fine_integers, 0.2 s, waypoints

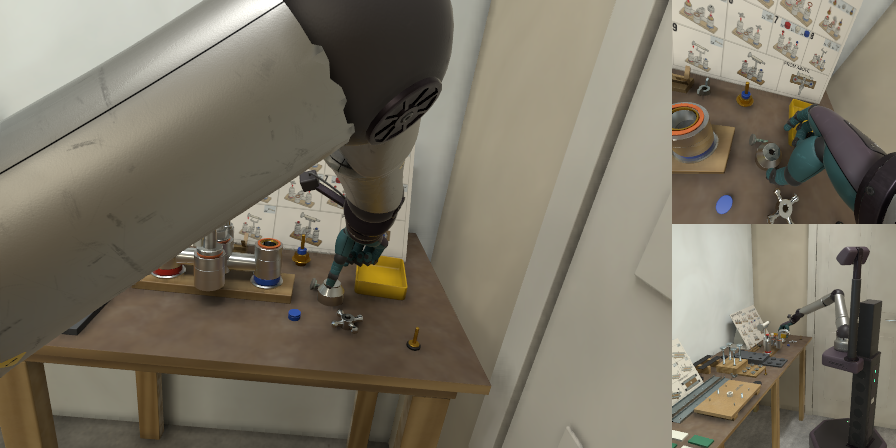R 675 -136 62, 5 25 -97, 100 -5 4, 46, tips 15 5 124, 15 89 126, 6 43 74, -10 40 66, -21 39 59. Base. Camera 35 -284 407, 90 23 -36, 29 -95 12
67499,-13629,6248,-21451,-20607,-3234,4636,1486,478,12415,1484,8906,12554,616,4322,7443,-980,4014,6566,-2149,3892,5939,0,0,0

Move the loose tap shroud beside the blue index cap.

67306,-13493,6271,-21463,-20538,-3227,4618,1479,448,12408,1478,8914,12550,616,4326,7393,-983,4023,6577,-2126,3884,5935,-11,-70,-3
